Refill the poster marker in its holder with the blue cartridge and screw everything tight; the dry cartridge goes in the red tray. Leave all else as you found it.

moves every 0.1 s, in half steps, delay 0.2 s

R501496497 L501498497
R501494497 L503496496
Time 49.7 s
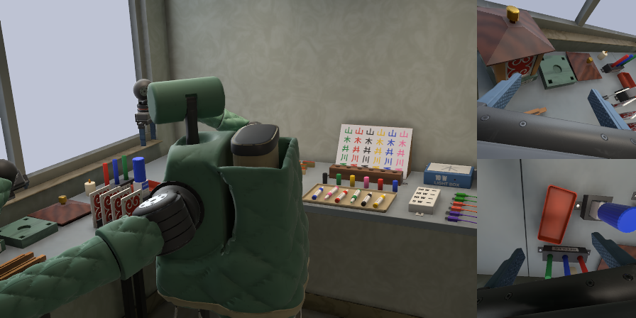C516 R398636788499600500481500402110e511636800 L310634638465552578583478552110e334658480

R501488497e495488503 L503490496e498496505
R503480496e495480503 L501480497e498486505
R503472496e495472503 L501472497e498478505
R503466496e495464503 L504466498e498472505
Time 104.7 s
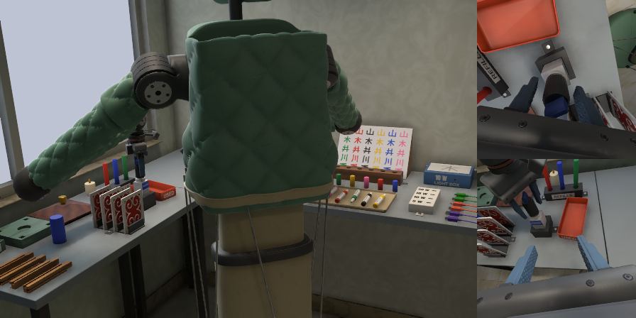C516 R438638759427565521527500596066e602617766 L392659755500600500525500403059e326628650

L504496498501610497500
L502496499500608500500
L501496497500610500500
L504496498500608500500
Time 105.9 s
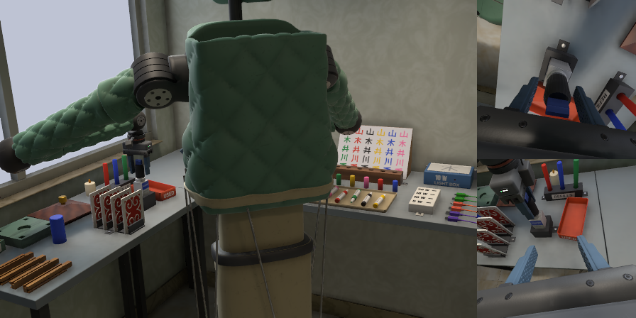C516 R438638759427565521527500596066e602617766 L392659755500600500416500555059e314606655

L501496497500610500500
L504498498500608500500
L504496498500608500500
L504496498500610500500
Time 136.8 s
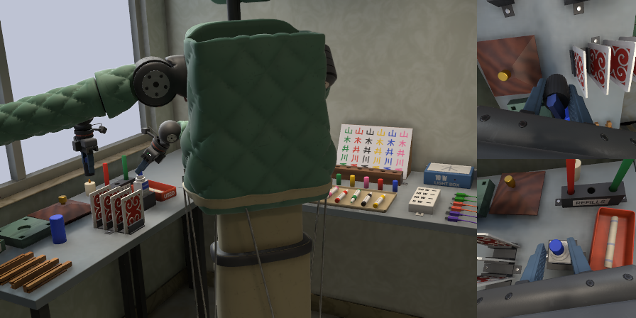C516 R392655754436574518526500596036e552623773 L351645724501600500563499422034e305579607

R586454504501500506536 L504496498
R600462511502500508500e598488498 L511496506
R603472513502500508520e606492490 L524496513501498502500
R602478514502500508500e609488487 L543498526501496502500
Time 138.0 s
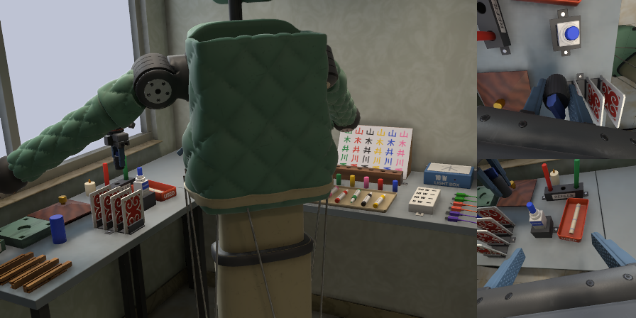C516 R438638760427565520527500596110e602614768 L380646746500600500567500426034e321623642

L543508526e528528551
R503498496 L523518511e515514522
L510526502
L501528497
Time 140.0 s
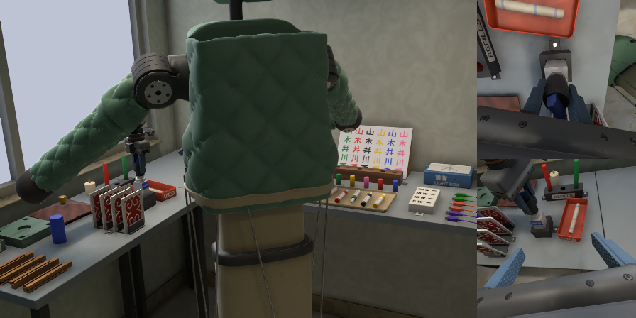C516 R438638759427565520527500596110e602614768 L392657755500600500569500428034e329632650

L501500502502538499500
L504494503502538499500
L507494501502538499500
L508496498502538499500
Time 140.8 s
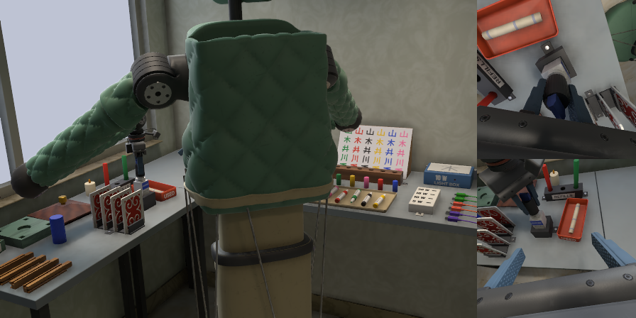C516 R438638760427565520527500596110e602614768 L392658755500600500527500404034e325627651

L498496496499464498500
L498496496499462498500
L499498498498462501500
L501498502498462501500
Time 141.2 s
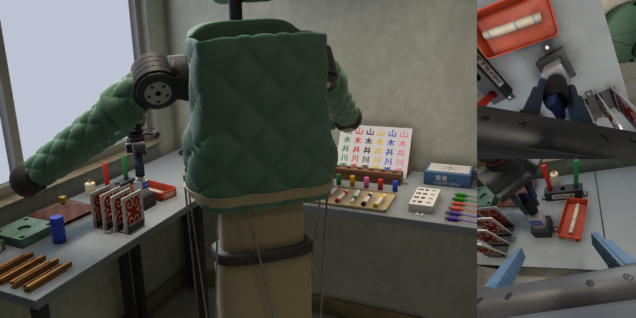C516 R438638760427565520527500596110e602614768 L392658754501600501541500409034e326628649

L503498501498462501500
L506496499499464503500
L505498497501478502500
L504500498
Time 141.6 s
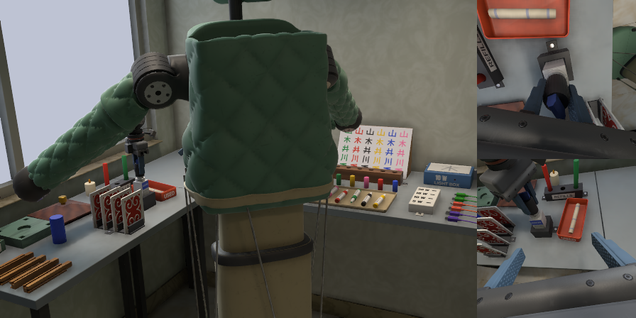C516 R438638760427565520527500596110e602614768 L392658755501600500564499423034e329632650

hold
L502498499500500500500
hold
hold
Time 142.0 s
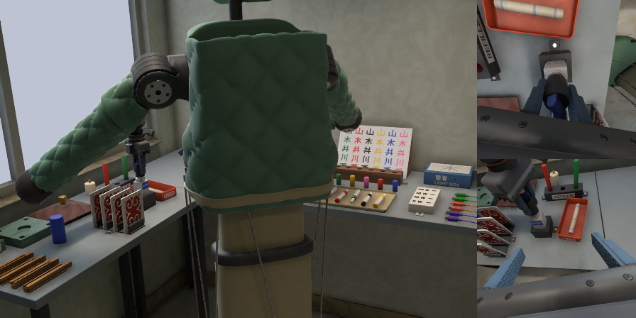C516 R438638759427565520527500596110e602614768 L392658755500600500569500428034e329632649

L504498498500524500500
L503498496500552500500
L501498497500580500500
L502498499500600500500
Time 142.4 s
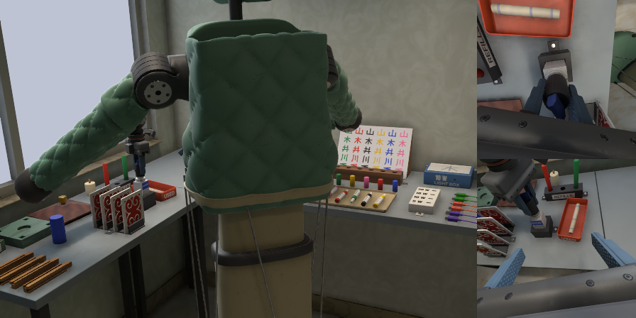C516 R438638760427565520527500596110e602614768 L392658755500600500560500420034e328632649

L504500498500608500500e474456519
L502500499500610500500
L502498499500610500500
L502498499500610500500
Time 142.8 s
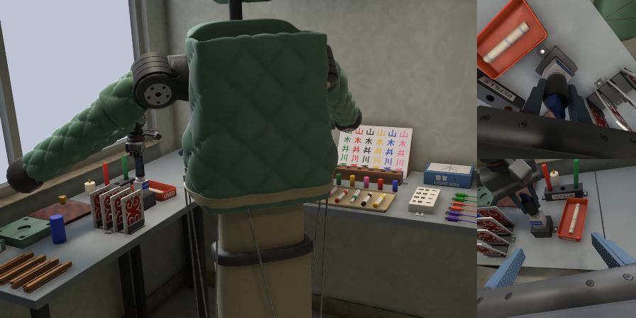C516 R438638759427565520527500596110e602614768 L392658755500600500493500400034e323623651

L502498499502610499500
L502498499502612499500
L504498498503610501500
L504498498503612501500
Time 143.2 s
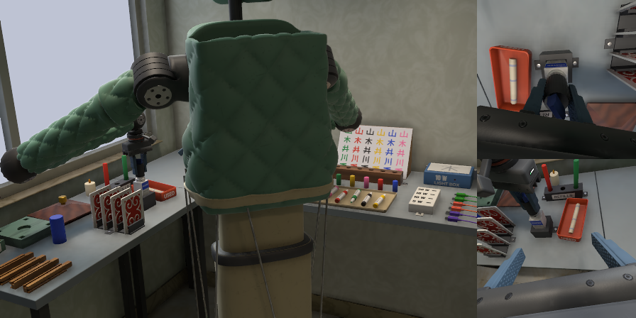C516 R438638760427565520527500596110e602614768 L392658755501600500417500444034e318614653

L503498501502610499500
L503498501500610500500
L504498500502610499500
L504498498502612499500
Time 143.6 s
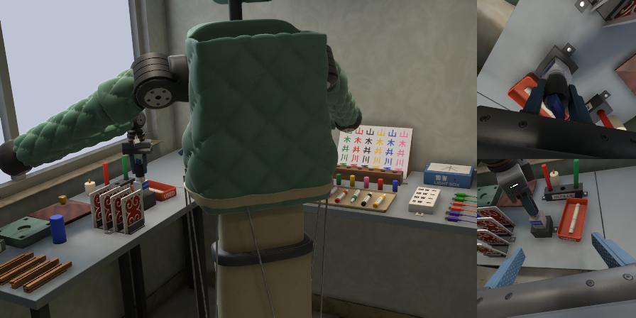C516 R438638760427565520527500596110e602614768 L392658755500600499401500511034e316609654

L504498498502612499500e491474513
L502498499502612499500
L502498499502608499500
L504498498502610499500
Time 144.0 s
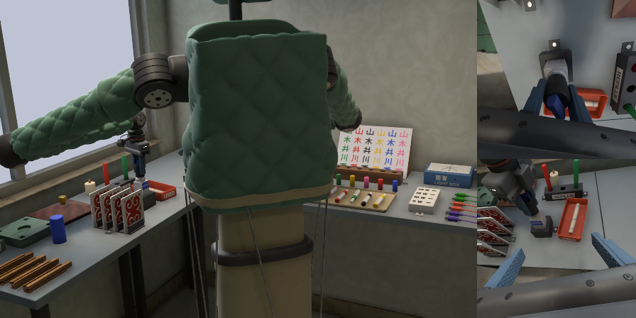C516 R438638760427565520527500596110e602614768 L392658755500600500448500586034e313602656

L504498498500610500500
L504498498500610500500
L502498499501608497500
L502498499499610498500
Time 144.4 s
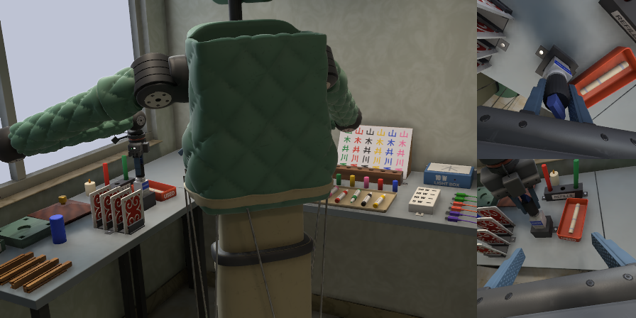C516 R438638760427565520527500596110e602614768 L392659755500600500526500597034e312598658

L504498498500610500500
L504498498500610500500
L504498498500610500500e497482512
L504498498499610498500
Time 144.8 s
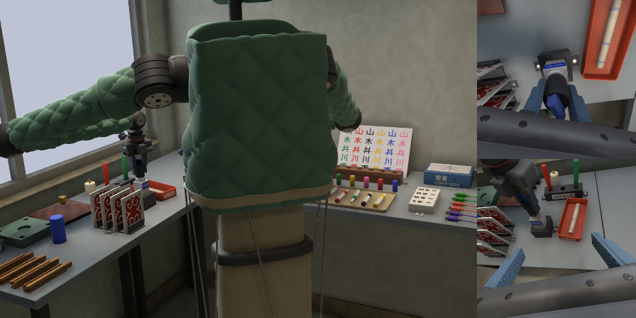C516 R438638760427565520527500596110e602614768 L392659755500600500582500557034e311596658

L504498498499608498500
L504498498499608498500
L504498498499588498500
L504498498500562500525
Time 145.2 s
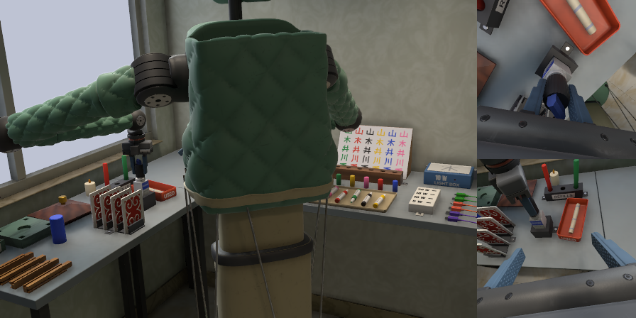C516 R438638760427565520527500596110e602614768 L392659755500600500595500470034e310591660

L504498498500538500500
L502498499499516498500
hold
L501496497
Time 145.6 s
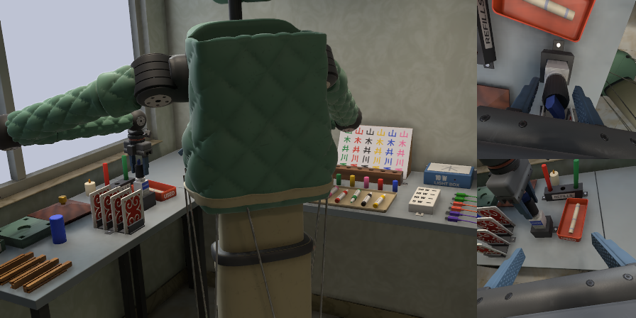C516 R438638760427565520527500596110e602614768 L392659755500600500582500442059e310590660

hold
hold
hold
hold
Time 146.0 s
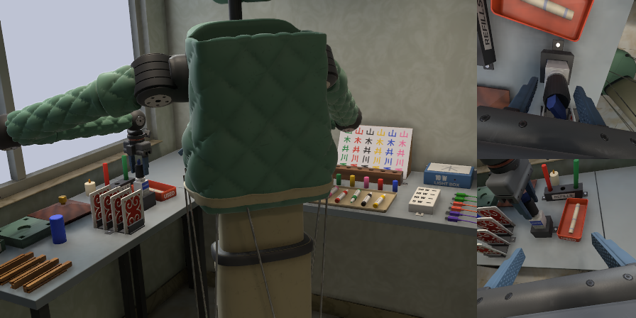C516 R438638760427565520527500596110e602614768 L392659755500600500582499442059e309590660

hold
L504498498501476502500
L504498498501448502500
L502496499500420500500
L502496499500402500500
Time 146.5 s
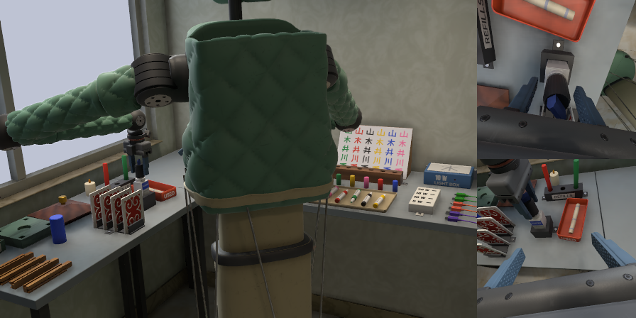C516 R438638760427565520527500596110e602614768 L392659755500600500588500453059e310591660

L502496499500394500500e506516504
L504498498500390500500
L504496498501390502500
L504498498501390502500
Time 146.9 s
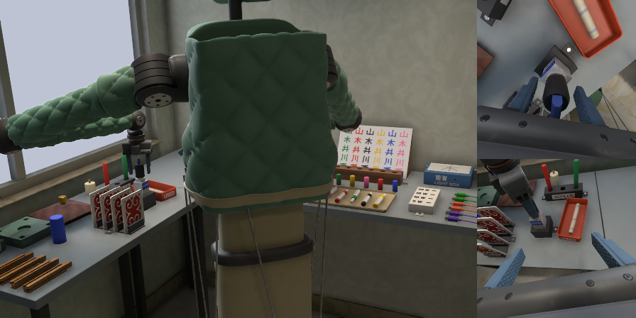C516 R438638760427565520527500596110e602614768 L392659755501600500599500511059e310593659

L504498498500390500500
L502496499500390500500
L501496497500392500500
L501498497500390500500e509518505
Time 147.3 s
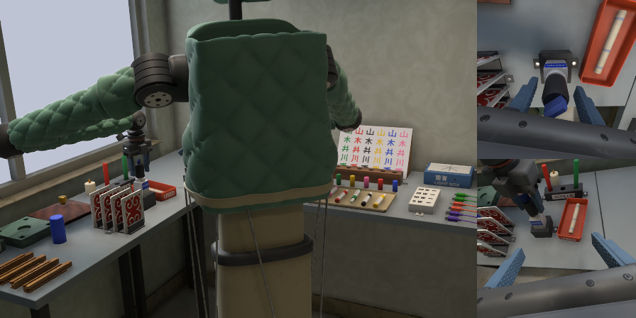C516 R438638760427565520527500596110e602614768 L392659755501600500552500586059e312598657

L504498498500388500500
L504496498498392501500
L504498498498392501500
L502498499500390500500
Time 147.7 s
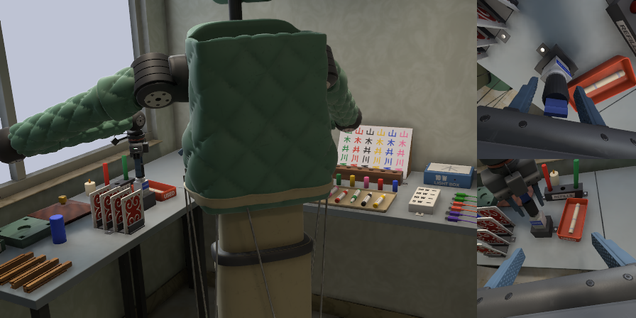C516 R438638760427565520527500596110e602614768 L392659755501600500473500596059e313601656

L502498499500390500500
L503496496500392500500
L503496496501392502500
L502496499499388503500
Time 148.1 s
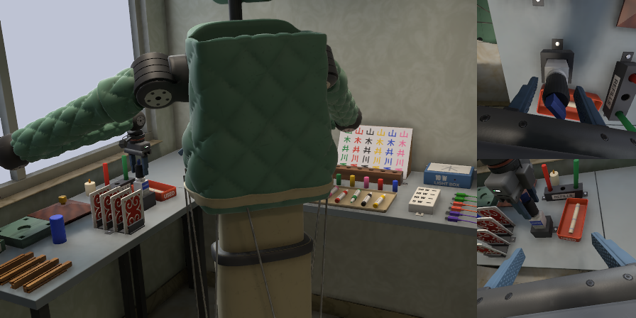C516 R438638760427565520527500596110e602614768 L392659755501600500417501556059e314605655

L502496499500392500500e515528504
L504498498500390500500
L504498498500390500500
L502498499500388500500
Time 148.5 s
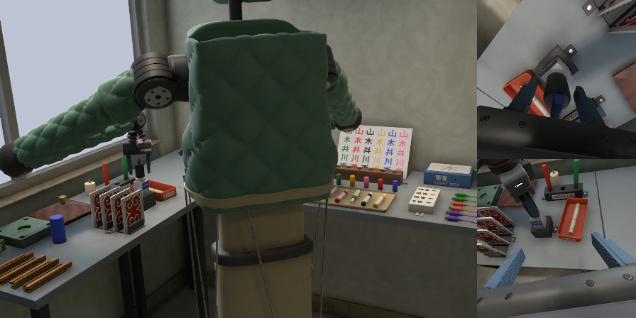C516 R438638760427565520527500596110e602614768 L392659755500600500402500480059e316611654

L502496499500390500500
L504496498500390500500e521536501
L504498498500392500500
L501498497501388502500
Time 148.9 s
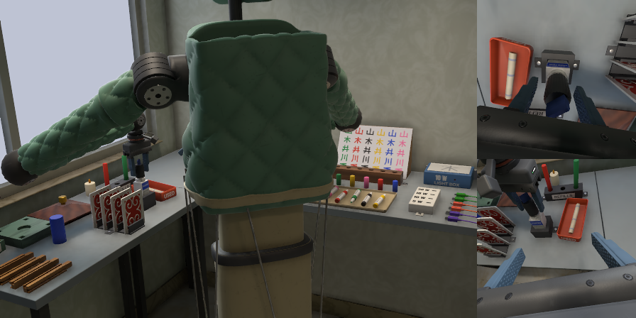C516 R438638760427565520527500596110e602614768 L392659755501600500448500415059e320618652

L501498497499388503500
L504496498500394500500
L504496498500412500500e528538503
L502496499500434500460
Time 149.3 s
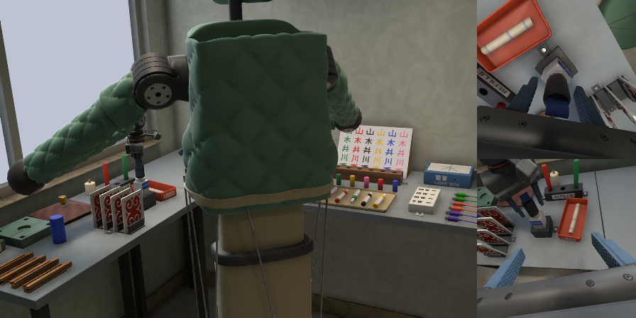C516 R438638760427565520527500596110e602614768 L392659755500600500534500406059e326628650

L502498499500462500460
L502498499501486502460
L501496497501496502460
L503496496500500500490
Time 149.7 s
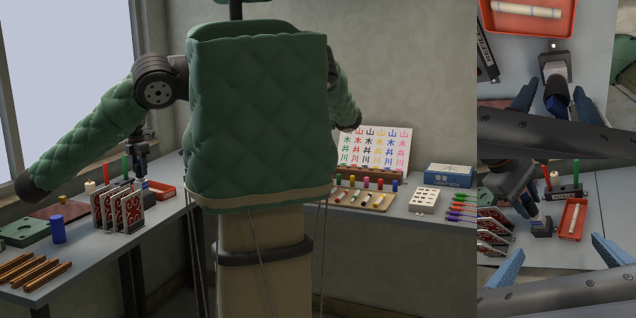C516 R438638760427565520527500596110e602614768 L392659755501600500569499427036e329632649

L504496498500500500490
L504498498500500500490
hold
hold
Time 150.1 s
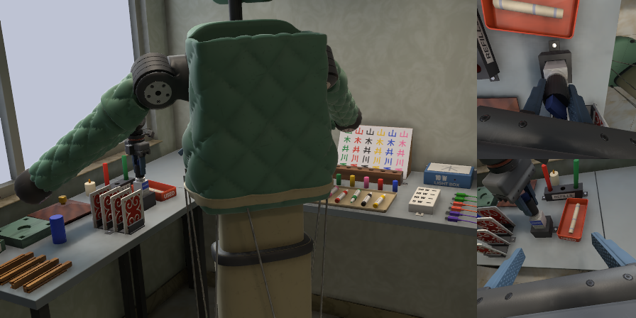C516 R438638760427565520527500596110e602614768 L392659755500600500569500428034e329632649

hold
hold
L502496499500524500500
L502496499500552500500
L502496499500580500500
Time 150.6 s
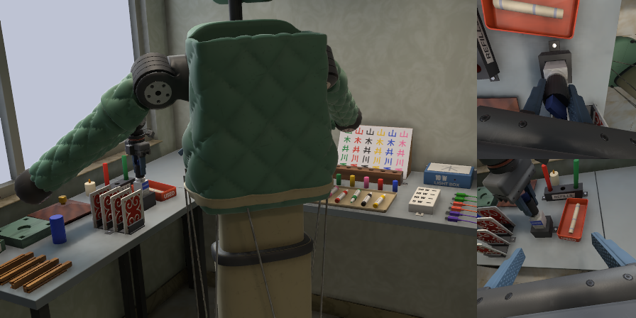C516 R438638760427565520527500596110e602614768 L392659755500600500568500427034e328631649

L504498498500600500500
L502498499500608500500e475456516
L502498499500610500500
L502498499500610500500
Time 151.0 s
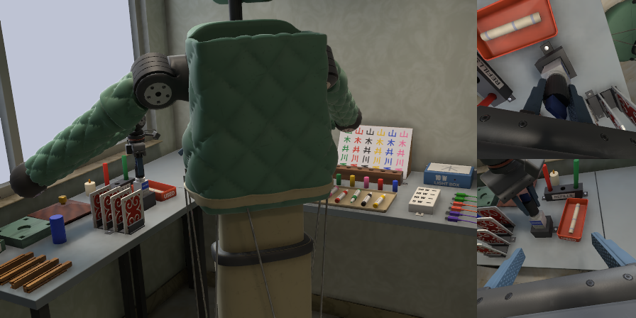C516 R438638760427565520527500596110e602614768 L392659755500600500513500401034e323623651

L504498498502612499500
L502498499502612499500
L502498499502612499500
L502498499502612499500
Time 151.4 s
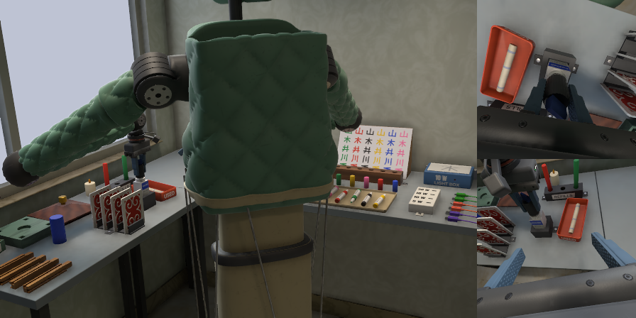C516 R438638760427565520527500596110e602614768 L392659754500600500438500422034e319615653

L503498501502610499500
L504498500502612499500
L504498500502608499500e490474516
L504498500502610499500
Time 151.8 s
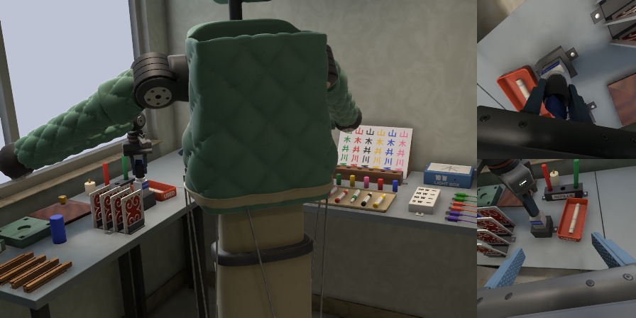C516 R438638760427565520527500596110e602614768 L392659754500600499400500492034e316609654

L504498500502610499500
L504498500502608499500
L504498500501610497500
L504498500501612497500
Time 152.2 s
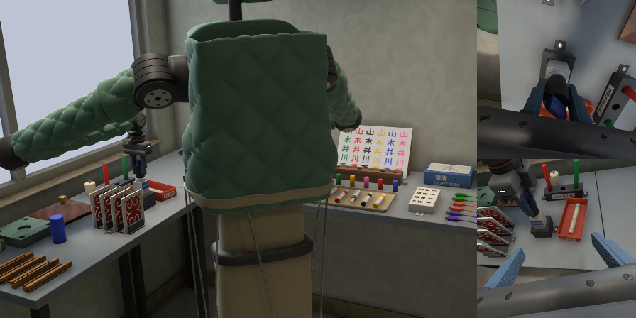C516 R438638760427565520527500596110e602614768 L392659754499600499425500566034e313604656

L506498499501610497500
L506498499501612497500
L505498497501610497500
L505498497501610497500
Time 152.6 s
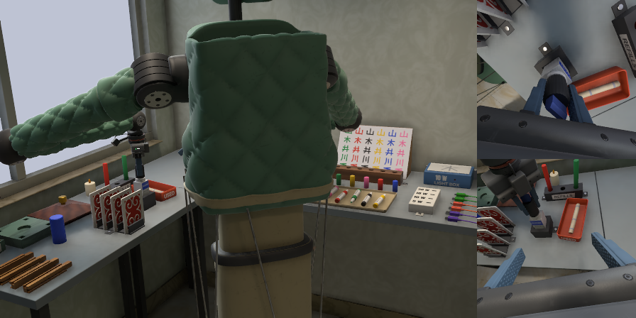C516 R438638760427565520527500596110e602614768 L392659755499600499487501599034e312600657

L504498498501610497500e498480514
L504498498499612498500
L505498497499608498500
L505498497500610500500
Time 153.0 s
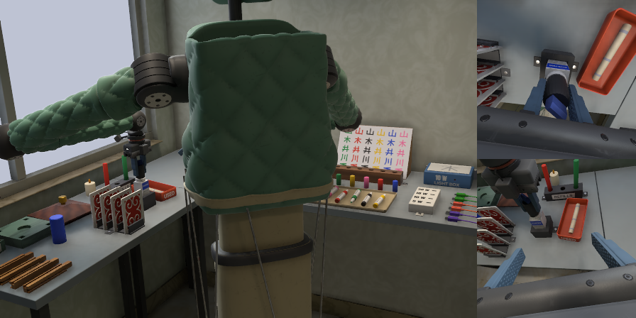C516 R438638760427565520527500596110e602614768 L392660755500600500563500578034e311596658

L504498498499610498500
L503498496499612498500
L503498496499608498500
L503498496500588500500
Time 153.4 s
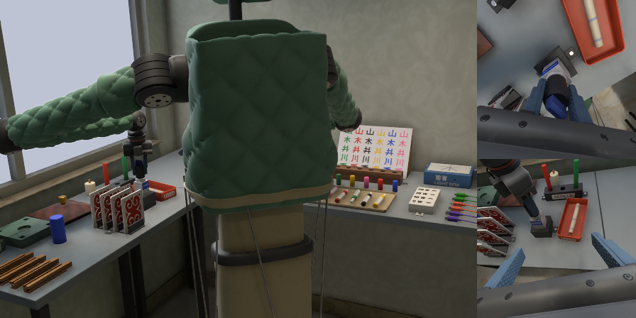C516 R438638760427565520527500596110e602614768 L392660755500600500600500500034e310592660

L504496498498562501525
L501496497500538500500
L502496499500518500500
hold
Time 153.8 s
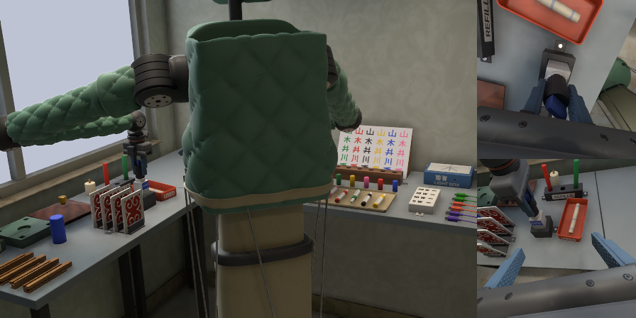C516 R438638760427565520527500596110e602614768 L392660755500600500584500445051e309590660

hold
hold
hold
hold
L503498496500476500500
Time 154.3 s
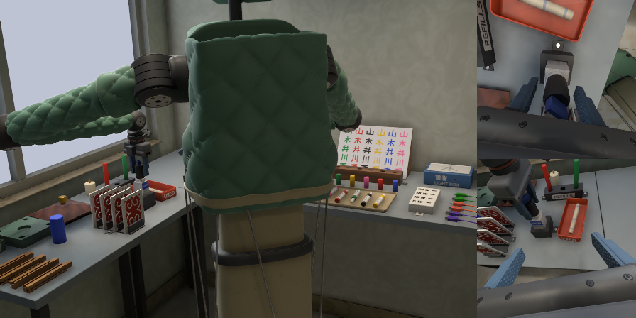C516 R438638760427565520527500596110e602614768 L392660755500600500581500442059e309590660

L503498496500450500500
L502498499500422500500e505510506
L502498499500404500500
L502496499500396500500
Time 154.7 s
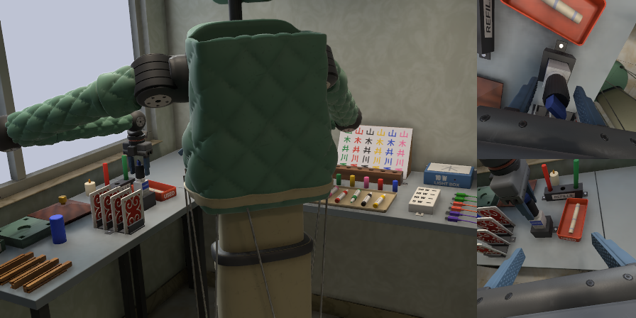C516 R438638760427565520527500596110e602614768 L392660755500600500593500463059e310591660

L504496498500392500500
L504498498500394500500
L504498498500392500500
L503496496498394501500
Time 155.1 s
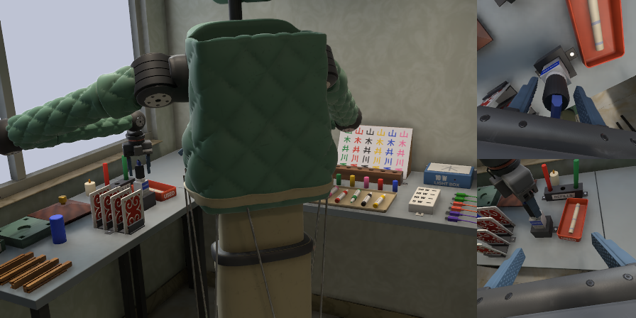C516 R438638760427565520527500596110e602614768 L392660755501600500588499547059e310594658

L504496498498394501500
L504498498500394500500e507516506
L502498499501394502500
L501496497501394502500
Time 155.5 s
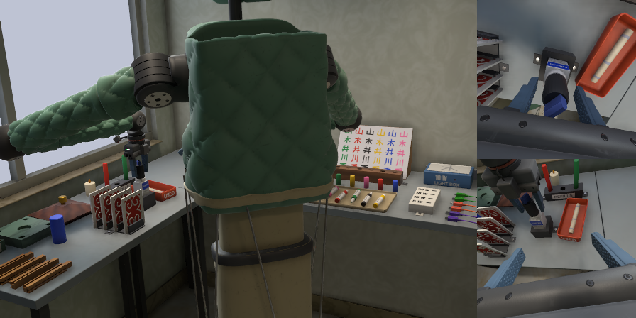C516 R438638760427565520527500596110e602614768 L392660755501600500538500592059e311597658

L504496498500394500500
L502496499500392500500
L502498499498394501500
L501498497500394500500
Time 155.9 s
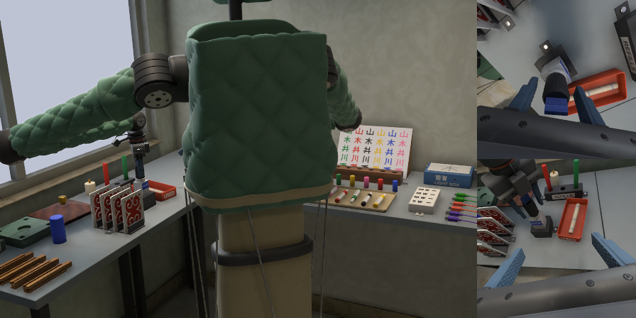C516 R438638760427565520527500596110e602614768 L392660755500600500453500588059e313602656

L504496498500394500500
L504496498500392500500
L504498498500394500500
L501498497500392500500
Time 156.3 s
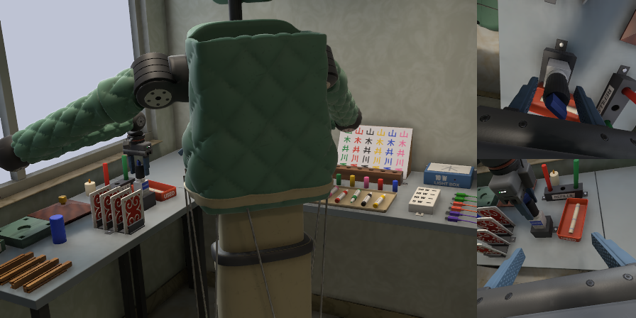C516 R438638760427565520527500596110e602614768 L392660755500600500408500539059e314606655

L502496499500392500500e514526502
L502496499500392500500
L504498498500398500500
L504498498500414500500
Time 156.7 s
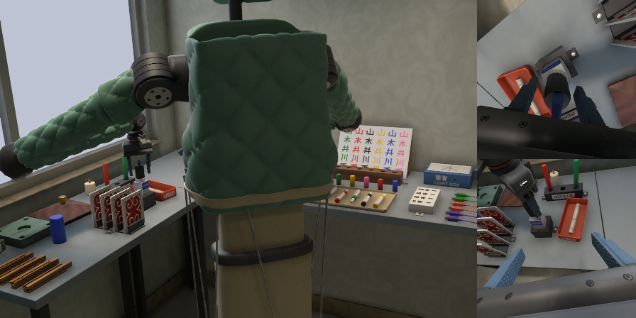C516 R438638760427565520527500596110e602614768 L392659755501600500411501454059e317612653

L502496499499440503460
L502496499499464503460
L504498498500484500460
L503498496500496500460
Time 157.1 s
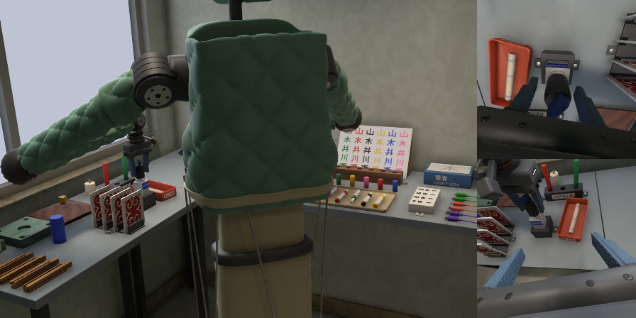C516 R438638760427565520527500596110e602614768 L392659755500600500441500419059e319616652

L503496496500500500465
hold
hold
hold
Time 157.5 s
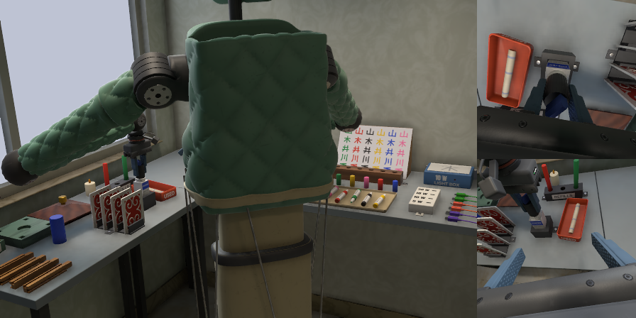C516 R438638760427565520527500596110e602614768 L392660755500600500444500417034e319617652

hold
L502498499500524500500
L502498499500552500500
L504498498500580500500
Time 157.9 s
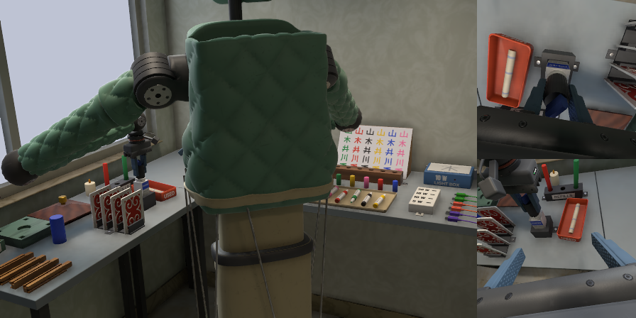C516 R438638760427565520527500596110e602614768 L392660755500600500439500421034e319616652

L504498498500596500500
L502498499500606500500
L502498499500610500500
L502498499500608500500
